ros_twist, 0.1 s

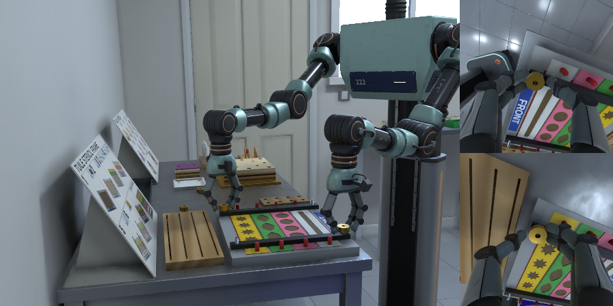R 659 -176 60, 0 0 -100, -99 16 0, 31, tips 0 -25 145, 12 23 146, -12 24 146. L 569 165 59, -1 0 -100, 96 -28 -1, 31, tips 0 25 145, 12 -24 146, -12 -24 147. Base. Camera 1433 750 450, -64 -74 -20, -75 66 -3

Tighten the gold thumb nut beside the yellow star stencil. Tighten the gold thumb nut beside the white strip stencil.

right_twist: {linear: {x: -0.007, y: -0.002, z: -0.004}, angular: {x: 0.00, y: 0.01, z: -0.13}}
right_gripper: {position: 0.027}
right_thumb: {thumb_x: 0.000, thumb_y: 0.031, thumb_z: 0.000}
right_index: {index_x: 0.000, index_y: -0.028, index_z: 0.001}
right_middle: {middle_x: 0.000, middle_y: -0.033, middle_z: 0.001}
left_twist: {linear: {x: -0.001, y: -0.004, z: 0.000}, angular: {x: 0.00, y: 0.01, z: -0.13}}
left_gripper: {position: 0.026}
left_thumb: {thumb_x: 0.000, thumb_y: -0.032, thumb_z: -0.003}
left_index: {index_x: 0.000, index_y: 0.033, index_z: 0.001}
left_middle: {middle_x: 0.000, middle_y: 0.033, middle_z: 0.001}
cmd_vel: {linear: {x: 0.000, y: 0.000}, angular: {z: 0.00}}
